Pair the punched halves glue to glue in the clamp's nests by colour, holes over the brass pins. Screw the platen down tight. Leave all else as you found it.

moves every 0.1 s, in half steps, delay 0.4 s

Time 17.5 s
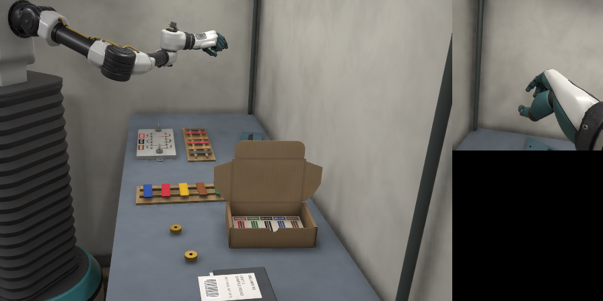C522 R495577712555563555578438493023t515521624i515574626m506544574r490540566l479539560e412573613

R442602457530554518500
R430598461530554518500
R421588468528552517500
R411584471526550518500
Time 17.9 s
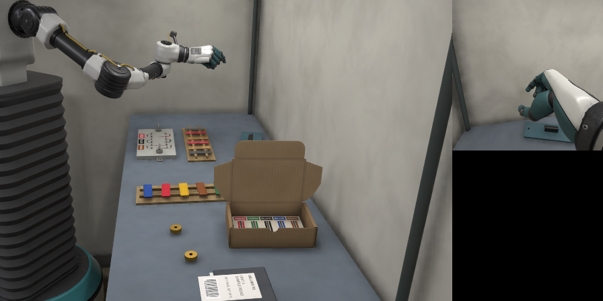C522 R491595703563560549578451460023t515521624i515574626m506544574r490540566l479539560e402596618

R405576477523550517500
R398568481520550516500
R392560486519548517500
R388554491518546515500
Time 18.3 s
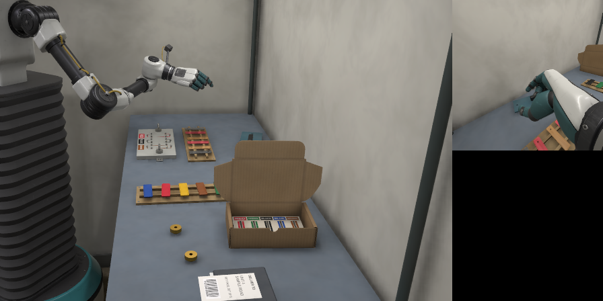C522 R478614695571560536561472426023t515521624i515574626m506544574r490540566l479539560e385615629

R388544496515544515500
R402532497512536514500
R440516499508522510500
R475506500
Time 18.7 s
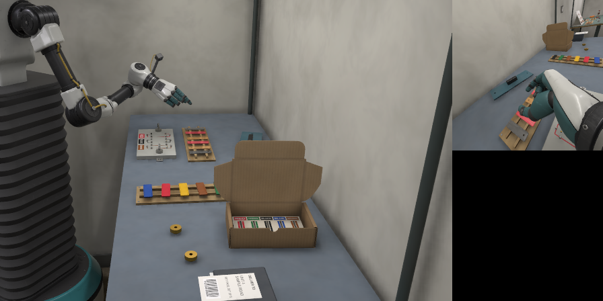C522 R460627691574564522538488409023t515521624i515574626m506544574r490540566l479539560e372624638

hold
hold
hold
hold
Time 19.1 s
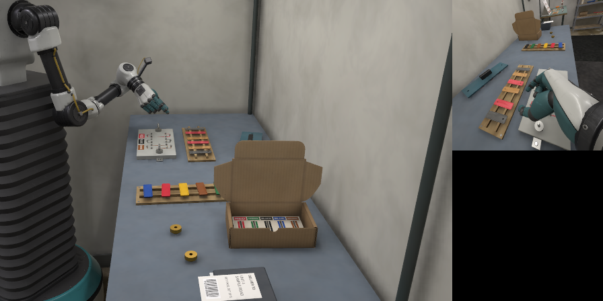C522 R442634690572569510515498401023t515521624i515574626m506544574r490540566l479539560e359628648

R496498497
hold
R511506499499502503500
R545524503498502508500
R577540508499504514500
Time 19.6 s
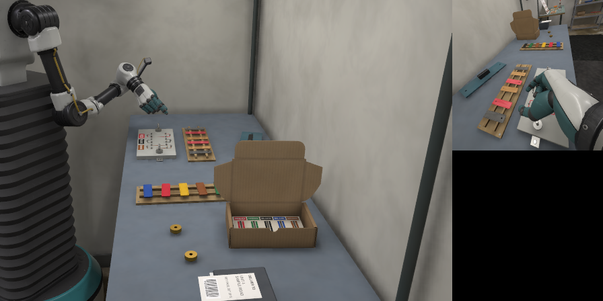C522 R442634690571569510515498401023t515521624i515574626m506544574r490540566l479539560e359628648

R592548509498504517500
R589548508497504520500
R584546508498502517500
R569536505499502514500
